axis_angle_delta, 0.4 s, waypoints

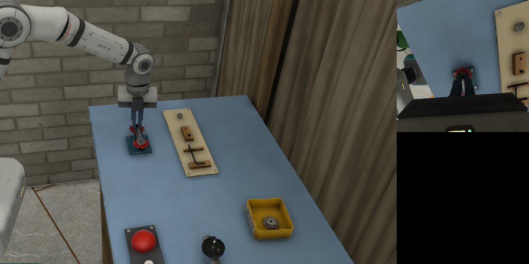R 503 247 60, 0 1 -100, 100 5 0, 6. Camera 529 -864 910, 12 78 -61, 99 -7 11

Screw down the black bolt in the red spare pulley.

position: 0.0 -0.1 0.0; rotation: 0.00 0.00 -1.00 31.8; gripper: 0.0
